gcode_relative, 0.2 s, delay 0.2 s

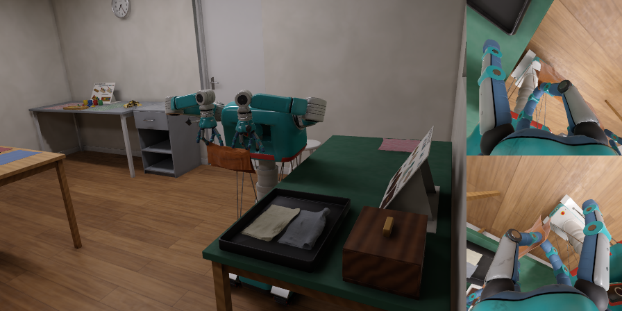R 438 -56 210, 1 -1 -100, -100 10 -1, 0, tips 0 -14 120, 75 0 122, 0 -1 118, -76 0 122. L 463 166 212, 0 -1 -100, 100 -9 0, 0, tips 0 0 118, 83 0 119, 0 -8 121, -76 0 122. Base. Camera 1696 952 635, -78 -55 -29, -55 83 -8

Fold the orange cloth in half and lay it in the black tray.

M100 (base) 63.6 0.0 0.0
